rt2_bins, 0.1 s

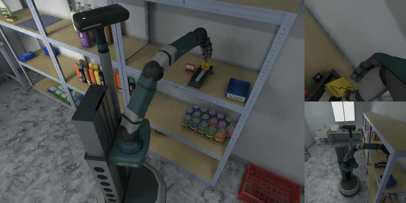R 472 521 111, 21 -2 -98, 42 90 8, 28, tips 15 25 124, 21 66 125, 4 69 125. Base. Camera 270 -601 768, -10 72 -69, 99 12 -2

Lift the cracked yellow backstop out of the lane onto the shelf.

0 128 128 124 126 128 128 197 128 129 128 128 127 128 128 126 128 128 128 128
